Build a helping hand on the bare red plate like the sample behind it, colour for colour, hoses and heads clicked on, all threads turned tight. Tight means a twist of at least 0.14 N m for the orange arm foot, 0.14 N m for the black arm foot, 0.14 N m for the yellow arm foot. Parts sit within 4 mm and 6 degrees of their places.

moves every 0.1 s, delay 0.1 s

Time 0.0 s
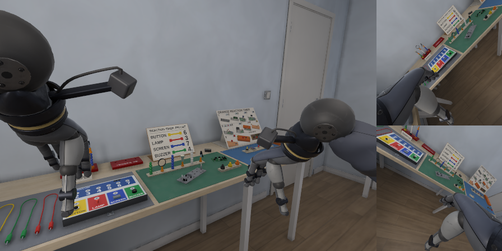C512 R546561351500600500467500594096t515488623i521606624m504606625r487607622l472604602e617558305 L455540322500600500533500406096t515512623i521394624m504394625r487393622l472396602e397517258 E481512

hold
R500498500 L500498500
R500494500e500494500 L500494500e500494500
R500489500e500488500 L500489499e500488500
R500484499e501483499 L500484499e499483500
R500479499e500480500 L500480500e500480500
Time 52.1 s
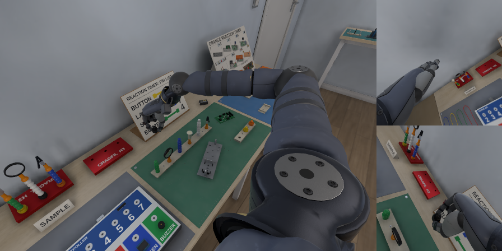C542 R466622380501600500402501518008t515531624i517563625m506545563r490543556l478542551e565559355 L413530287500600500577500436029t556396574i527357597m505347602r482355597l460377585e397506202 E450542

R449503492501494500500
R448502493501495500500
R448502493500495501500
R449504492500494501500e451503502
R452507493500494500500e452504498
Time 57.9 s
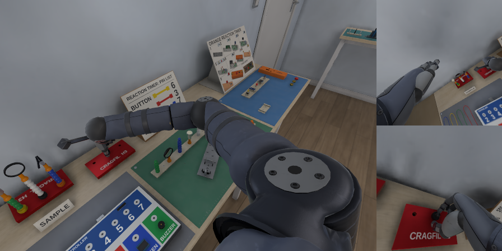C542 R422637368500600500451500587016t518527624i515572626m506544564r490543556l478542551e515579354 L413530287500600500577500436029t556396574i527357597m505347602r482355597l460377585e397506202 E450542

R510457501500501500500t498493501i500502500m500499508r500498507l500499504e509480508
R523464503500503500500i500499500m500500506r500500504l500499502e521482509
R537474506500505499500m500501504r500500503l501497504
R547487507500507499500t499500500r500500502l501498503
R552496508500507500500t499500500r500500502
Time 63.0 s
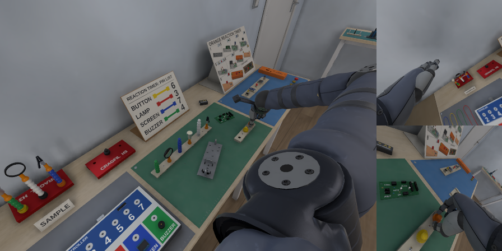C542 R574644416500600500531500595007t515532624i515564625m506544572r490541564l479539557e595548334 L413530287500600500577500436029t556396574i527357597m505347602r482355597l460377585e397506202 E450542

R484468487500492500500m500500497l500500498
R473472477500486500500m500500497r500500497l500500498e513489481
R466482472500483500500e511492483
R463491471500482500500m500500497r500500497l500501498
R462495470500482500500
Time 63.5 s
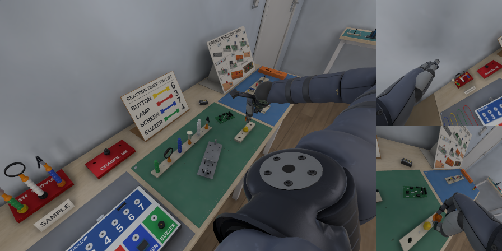C542 R564630407501600500514500599007t515532624i515564625m507544567r491541560l479540554e601542325 L413530287500600500577500436029t556396574i527357597m505347602r482355597l460377585e397506202 E450542

R461495469500481501500m500500497r499501498l500501498
R461494469499481501500
R462494469499482500500
R462494469500482500500m500501499r500501499l500501499
R462495470500481501500e500501500
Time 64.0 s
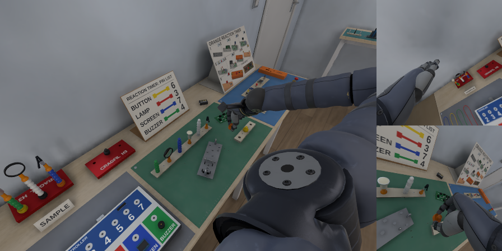C542 R543627390501600500478500598007t515532624i515564625m507544564r490541557l478541552e603539322 L413530287500600500577500436029t556396574i527357597m505347602r482355597l460377585e397506202 E450542

R461495471499481501500e499503503
R460494471499481500500
R457494473500481500500
R454494477500482500500
R451495481499483500500
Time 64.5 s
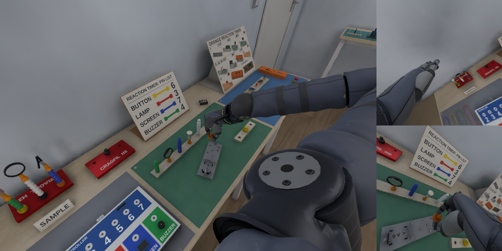C542 R520624373501600501445500583008t515532624i515564625m507545563r490542556l478542551e601540325 L413530287500600500577500436029t556396574i527357597m505347602r482355597l460377585e397506202 E450542

R449495485499483501500
R448495490500484501500
R447495494500485500500
R446495495500485500500
R446495496500485501500
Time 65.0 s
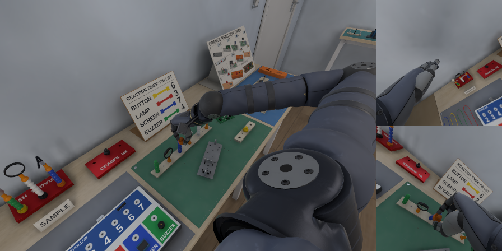C542 R492621365500600500421500562008t515532624i515564625m507545563r490542556l478542551e589552340 L413530287500600500577500436029t556396574i527357597m505347602r482355597l460377585e397506202 E450542

R447495496500485501500
R447495496500485500500
R446495496500486500500e453518521
R446495496501486501500
R447495495501485501500
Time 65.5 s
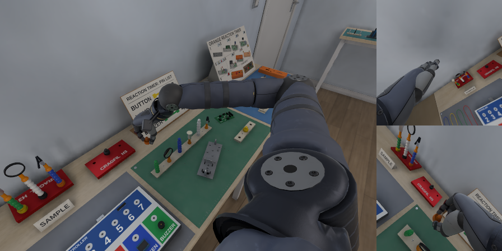C542 R462618363501600499407501537008t515532624i515564625m507545563r490542556l478542551e565565354 L413530287500600500577500436029t556396574i527357597m505347602r482355597l460377585e397506202 E450542

R447496495500485500500
R447495496500486500500
R447495496500486501500
R448497495500486501500
R450502495501486500500
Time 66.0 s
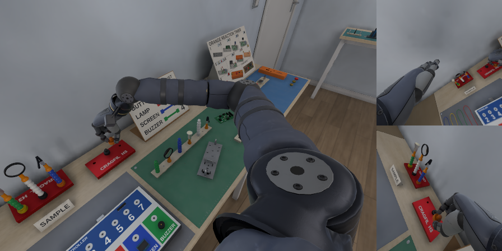C542 R432616360500600499400500509008t515532624i515564625m507545563r490542556l478542551e536571359 L413530287500600500577500436029t556396574i527357597m505347602r482355597l460377585e397506202 E450542

R457513496501488500500e455504494
R467524497500491501500
R481531499500495501500
R493535500
R499533501
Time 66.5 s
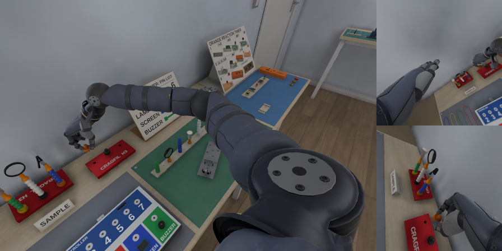C542 R412625358501600499401501489008t515532624i515564625m507545563r490542556l478542551e514576355 L413530287500600500577500436029t556396574i527357597m505347602r482355597l460377585e397506202 E450542

R501527500
R500515499
R500505500
hold
hold
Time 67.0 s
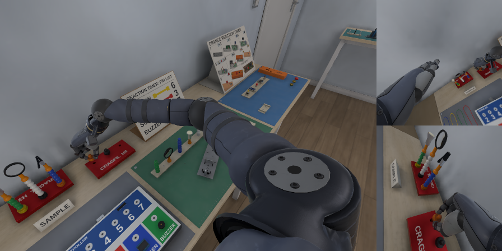C542 R411636358500600500401500489008t515532624i515564625m507545563r490542556l478542551e513581353 L413530287500600500577500436029t556396574i527357597m505347602r482355597l460377585e397506202 E450542

hold
hold
R500505500
R500509499
R500511499t503521493r500501499
R500509500
